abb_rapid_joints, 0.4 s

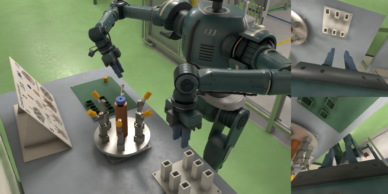R joints 75 74 -79 118 -69 92 -96, 314 -272 195, -33 29 -90, -65 -76 0, 37. L joints 116 55 -109 97 -76 91 33, 471 299 293, 0 1 -100, 11 99 1, 31. Torso joints 457. Base. Camera 945 751 895, -50 -65 -57, -80 60 1
T_ROB_R: MoveAbsJ [75.1,74.5,-78.9,117.8,-69.1,91.5,-96.0], vmax, fine, tool0;
T_ROB_R: g_MoveTo 36.6;
T_ROB_L: MoveAbsJ [116.0,55.0,-109.0,96.6,-75.5,91.4,32.8], vmax, fine, tool0;
T_ROB_L: g_MoveTo 30.6;
Set_torso [456.8];
Set_base [0.0,0.0,0.0];

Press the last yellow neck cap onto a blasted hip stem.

T_ROB_R: MoveAbsJ [69.1,80.8,-80.1,104.1,-68.7,98.3,-122.6], vmax, fine, tool0;
T_ROB_L: MoveAbsJ [116.0,54.9,-109.0,96.5,-75.5,91.4,32.8], vmax, fine, tool0;
Set_base [0.1,0.0,0.0];
